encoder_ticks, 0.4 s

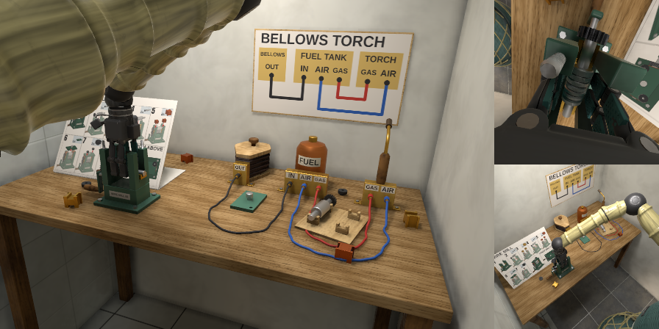R joints 108 13 55 89 111 62 -21, 775 67 109, 0 0 -100, 100 -8 0, 41. Torso joints 670. Base. Camera -70 -508 474, 91 23 -34, 26 -97 3
3277,2194,2679,3058,3312,2749,1813,41,670,0,0,2048

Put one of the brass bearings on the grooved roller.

3285,2197,2684,3061,3317,2757,1812,46,670,0,0,2048
